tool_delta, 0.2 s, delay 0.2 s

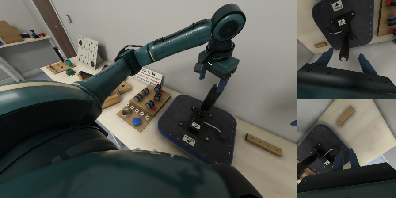R 479 278 153, 10 99 5, 42 1 -91, 20. L 251 241 328, 30 94 13, -39 -1 92, 80. Base. Head 37 46. Camera 590, 0 72 70, 100 0 0

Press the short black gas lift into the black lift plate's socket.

R500500500 L502500498500501500501 B500500500
